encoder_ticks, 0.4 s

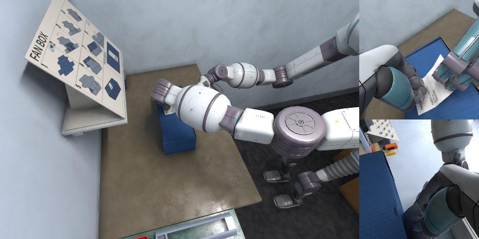R joints 37 26 -8 100 83 -34 -90, 814 -196 152, 85 19 -49, 16 79 59, 18, tips 21 39 153, 30 77 155, 5 77 154. L joints 102 1 -86 39 109 -55 -50, 894 -190 134, 0 -3 -100, -21 98 -3, 0, tips 20 -54 151, 31 -62 154, 7 -61 153. Torso joints 476. Base. Camera 851 449 846, -2 -61 -79, -100 6 -3
2470,2342,1959,3189,2990,1662,1026,18,21,39,153,30,77,155,5,77,154,3208,2056,1065,2497,3287,1419,1482,0,20,-54,151,31,-62,154,7,-61,153,476,0,0,2048

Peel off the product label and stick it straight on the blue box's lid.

2456,2349,1964,3205,2990,1664,1031,18,20,38,154,30,76,155,5,76,155,3200,2047,1066,2478,3288,1418,1466,0,25,-83,136,28,-41,143,7,-53,148,475,0,0,2048
